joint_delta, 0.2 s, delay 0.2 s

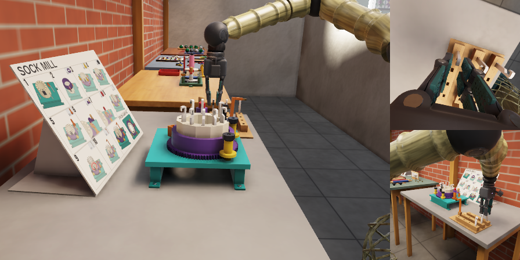R joints 144 67 27 114 -77 -73 -57, 627 -465 86, 0 0 -100, -100 -2 0, 20. Torso joints 546. Base. Camera 657 751 346, 3 -95 -30, -100 -4 3

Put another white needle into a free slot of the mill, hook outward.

R492500495501493513502500 B500500500
